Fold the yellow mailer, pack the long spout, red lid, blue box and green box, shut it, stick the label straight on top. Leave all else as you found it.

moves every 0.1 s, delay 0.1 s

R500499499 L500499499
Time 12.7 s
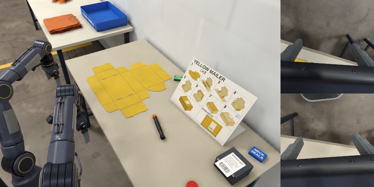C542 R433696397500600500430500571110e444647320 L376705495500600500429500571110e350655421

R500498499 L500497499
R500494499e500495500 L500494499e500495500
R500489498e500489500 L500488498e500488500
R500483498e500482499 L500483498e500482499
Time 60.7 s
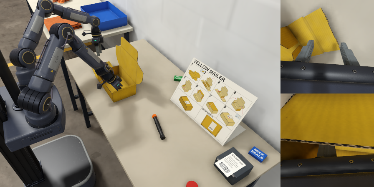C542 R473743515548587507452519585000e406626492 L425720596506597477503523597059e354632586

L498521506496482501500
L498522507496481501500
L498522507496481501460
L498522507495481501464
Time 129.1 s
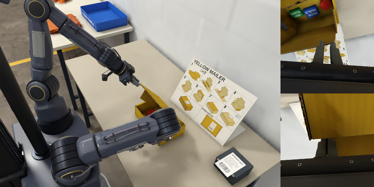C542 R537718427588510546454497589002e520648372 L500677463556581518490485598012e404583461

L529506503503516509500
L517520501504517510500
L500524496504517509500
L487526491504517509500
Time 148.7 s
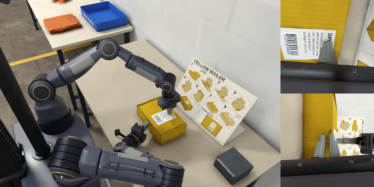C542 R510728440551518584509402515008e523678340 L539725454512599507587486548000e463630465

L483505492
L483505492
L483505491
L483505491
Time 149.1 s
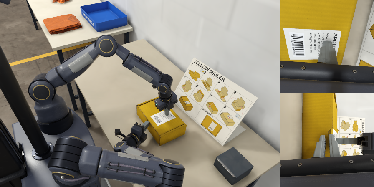C542 R509728439551518584509402515008e523678340 L535725452514599507587484547000e461626465

L482505490
L482505490
L482505490
L482505491
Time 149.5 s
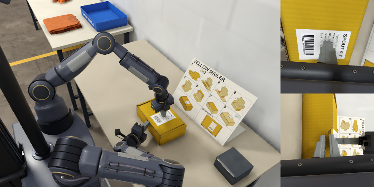C542 R509728439551518584509402515008e523678340 L531725450514599507587484547000e460624465

L482505491
L482506491
L482506491
L481506490
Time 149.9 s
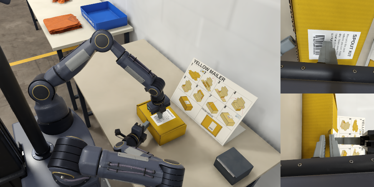C542 R509728439551518584509402515008e523678339 L526726447514599508587484547000e458620464

L481506490
L485506492
hold
L492505496
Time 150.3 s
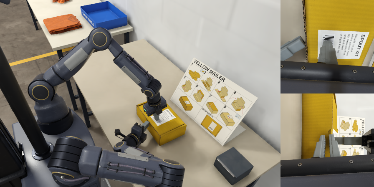C542 R509728439551518584509402515008e523678339 L521726444514599508587484547000e457618463

L493505497
hold
R496491497500500500532 L494494499499500502540
R488477490 L494475501
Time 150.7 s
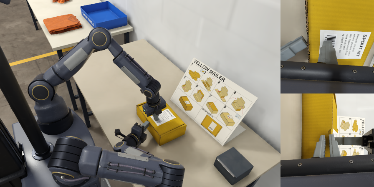C542 R509728439551518584509402515008e523678339 L521726444514599507587484547000e457618463

R482465484 L495461512
R482459480 L493463526
R487468484 L491473539
R494483493 L491477544
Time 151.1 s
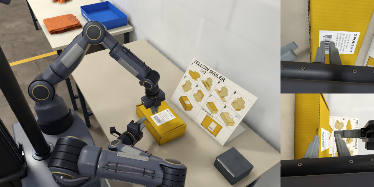C542 R503714432551518584509402515040e524668334 L518713451512599507587486547023e448610469

R498495499 L490478546e477494526
L490479545
L492483537
L496491518
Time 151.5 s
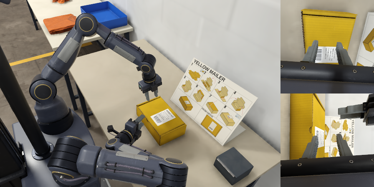C542 R503712432551518584509402515040e524667334 L515704469512599506587486547040e439608478

hold
hold
hold
hold
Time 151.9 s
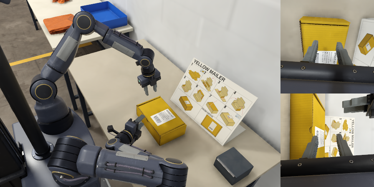C542 R503712431551518584509402515040e524667334 L514703472512599507587486547040e439608479

hold
hold
hold
hold
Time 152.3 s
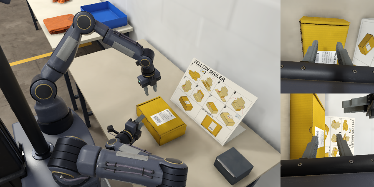C542 R503712432551518584509402515040e524667334 L514703472512599507587486547040e439608479

hold
hold
hold
hold
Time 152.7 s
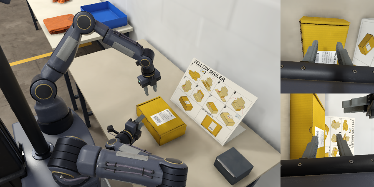C542 R503712432551518584509402515040e524667334 L514703472512599507587486547040e439608479

done
